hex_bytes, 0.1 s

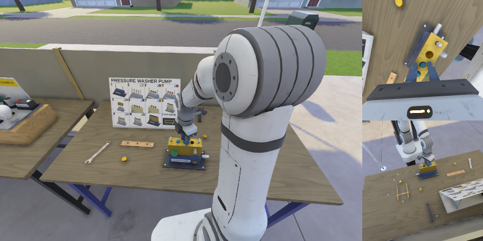R 20 537 451, 0 100 0, 50 0 -86, 26. Base. Camera 703, 0 67 74, 100 0 0

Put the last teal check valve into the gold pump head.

87F7637D2808827781C3F800800800
